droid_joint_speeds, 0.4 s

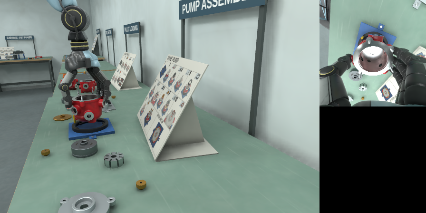R joints 23 22 3 125 -1 32 -32, 549 -176 124, 1 0 -100, 97 23 2, 105, tips 0 -68 175, 30 55 178, 0 60 178, -30 60 178. Torso joints 528. Base. Camera 437 -1063 338, 40 87 -28, 90 -42 -2

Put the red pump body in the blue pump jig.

[-0.01, 0.10, -0.01, 0.02, -0.01, -0.11, 0.01, 0.41, 0.000, 0.004, 0.001, 0.000, 0.000, 0.000, 0.000, 0.000, 0.000, 0.000, 0.003, -0.001, 0.000, 0.000, 0.000, 0.000]
